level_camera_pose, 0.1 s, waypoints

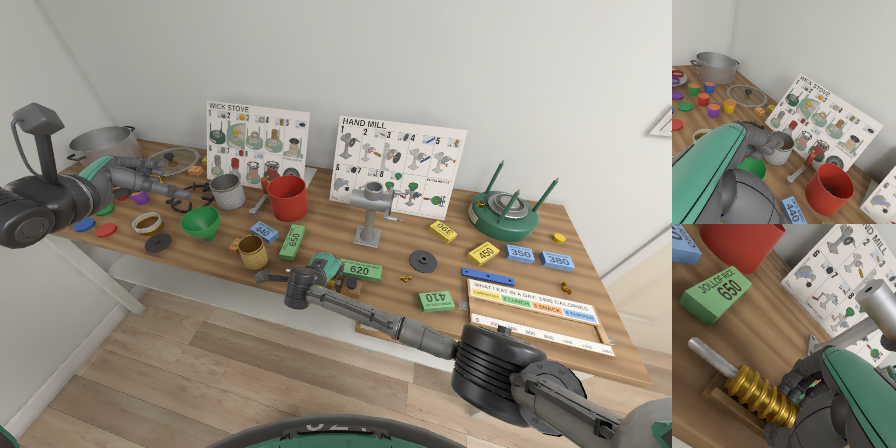R -32 619 392, 15 98 14, 23 -17 96, 28, tips 15 26 124, 20 69 125, 4 69 125, -13 68 121, -27 65 110. L -303 282 386, 58 57 58, 71 1 -71, 96, tips 15 12 123, 21 -106 124, 4 -106 125, -13 -107 122, -28 -104 102. Base. Head 0 46. Camera 649, 0 72 70, 100 0 0
R492655348515598514523483596028t500500500i500500500m500500500r500500500l500500500 L424571347558557558571501429096t500500500i500500500m500500500r500500500l500500500 B500500500 E500500

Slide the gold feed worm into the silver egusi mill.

R492654348515598514522483596013t505541481i500476492m501487496r500494499 B501500499 E499499
